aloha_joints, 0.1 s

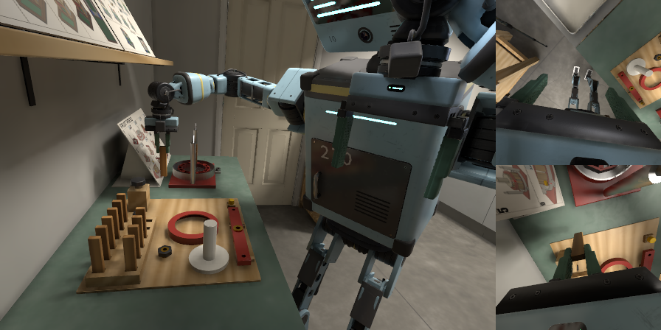R joints 59 101 -50 97 -82 82 123, 326 -616 194, 0 1 -100, -82 57 1, 23. L joints 116 36 -68 108 108 -114 78, 402 159 383, 0 0 -100, 0 -100 0, 110. Torso joints 479. Base. Camera 760 265 494, -67 -66 -34, -72 69 8
[2.026, 0.624, -1.179, 1.886, 1.878, -1.986, 1.355, 1.00, 1.024, 1.759, -0.875, 1.699, -1.439, 1.427, 2.155, 0.21, 0.479, 0.000, 0.000, 0.000]

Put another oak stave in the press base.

[2.027, 0.624, -1.178, 1.886, 1.878, -1.987, 1.355, 1.00, 1.017, 1.912, -0.991, 1.670, -1.332, 1.328, 1.986, 0.00, 0.479, 0.000, 0.000, 0.000]
